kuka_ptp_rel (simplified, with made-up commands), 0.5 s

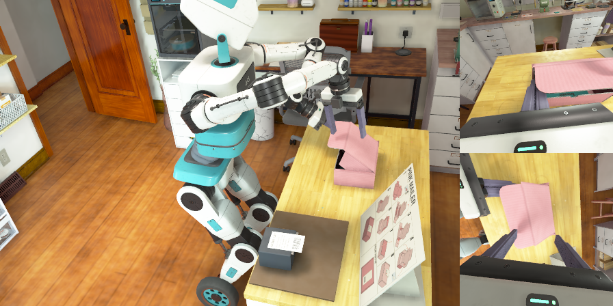R joints 118 15 -109 85 -71 77 -5, 514 -32 983, 18 3 -98, 93 -33 16, 102. L joints 86 34 -111 130 -163 90 111, 506 111 877, 84 1 -54, 3 -100 4, 2. Torso joints 303. Base. Camera 641 -1372 1846, -33 75 -57, 94 33 -11

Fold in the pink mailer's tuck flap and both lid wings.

R: PTP_REL {A1 -6.75, A2 -13.46, A3 3.39, A4 -22.83, A5 5.42, A6 10.79, A7 -24.80}
L: PTP_REL {A1 0.00, A2 -0.05, A3 0.01, A4 0.02, A5 0.01, A6 0.08, A7 0.00}
L: GRIP(0.0)
